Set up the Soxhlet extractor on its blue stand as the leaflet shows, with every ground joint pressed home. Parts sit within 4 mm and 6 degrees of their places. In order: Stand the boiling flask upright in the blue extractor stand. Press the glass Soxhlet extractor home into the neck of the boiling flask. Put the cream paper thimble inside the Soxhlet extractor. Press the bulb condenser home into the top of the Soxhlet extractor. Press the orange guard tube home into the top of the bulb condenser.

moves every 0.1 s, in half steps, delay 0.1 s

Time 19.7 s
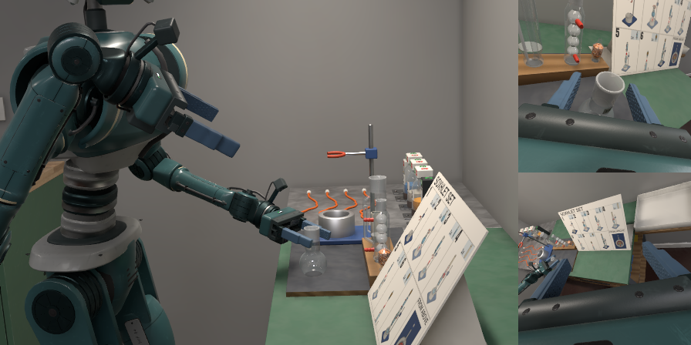C511 R489531483576554537526527407110e403562472 L530616634581525446446495416070e423578698

L506502506507464507500e490518472
L507502507507464507500
L506502506506466506500
L504502505504474505500
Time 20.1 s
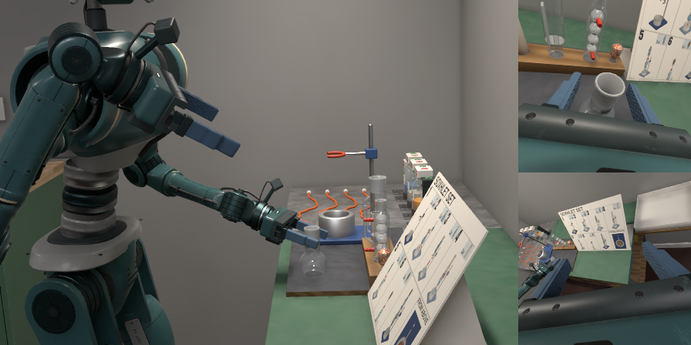C511 R489531483576554537526527407110e403562472 L531617635590532472471497404070e421582693

L501502503504482505500
hold
hold
hold
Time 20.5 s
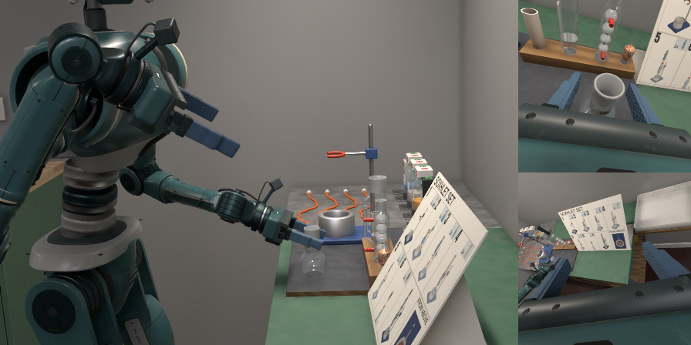C511 R489531483576554537526527407110e403562473 L532617636592536486485498401070e420585687

L503504499500500500482
L507506497500500500460
L507504497500500500460
L503502499500500500460
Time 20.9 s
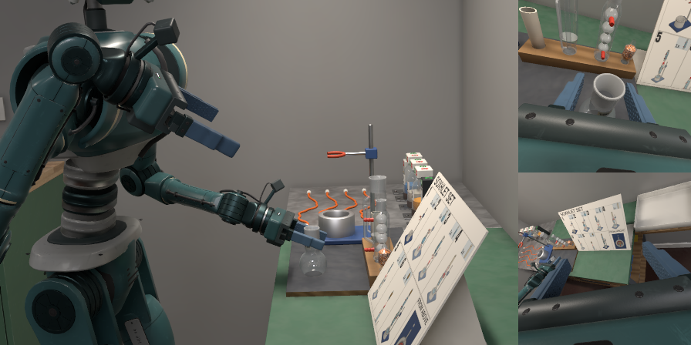C511 R489531483576554537526527407110e403562473 L532618635592536486485498401056e421586687

L500500500500500500460
L500500500500500500460
L500500500500500500465
hold
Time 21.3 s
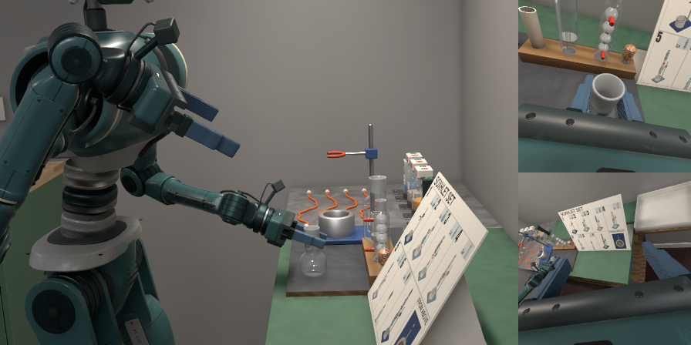C511 R489531483576554537526527407110e403562472 L533618635592536486485499401034e421586687

hold
L499486502500508500500
L501470503500516500500
L503456507501524498500
L505448511499532497500
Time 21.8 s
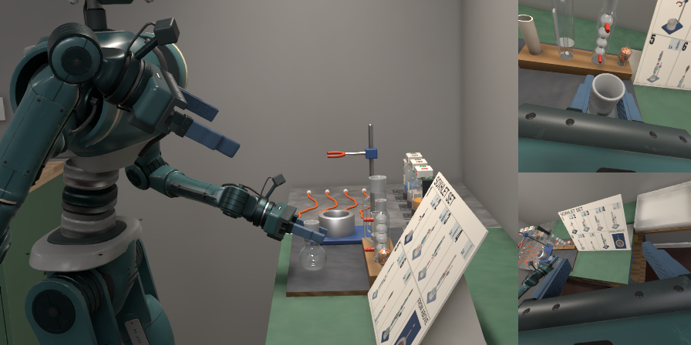C511 R489531483576554537526527407110e403562472 L533614636591536478477499403034e423583692

L509446530498534499500
L513450549500532500500
L519462570500528500500
L525476586500522500500
